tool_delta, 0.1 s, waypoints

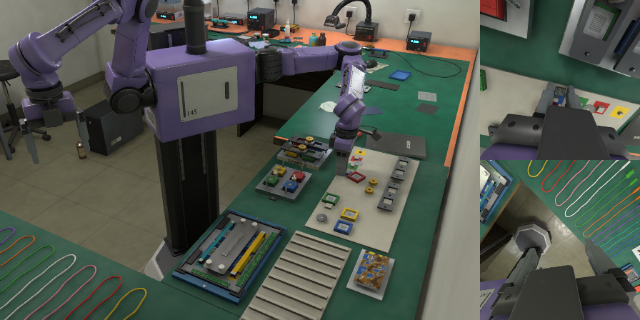R -395 473 804, 0 100 0, -88 0 -47, 94. L 315 745 1138, 1 100 0, 39 0 92, 27. Base. Camera 1563, 0 53 85, 100 1 0

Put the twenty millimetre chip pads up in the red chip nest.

R500500500 L500500500500500500490 B500500500
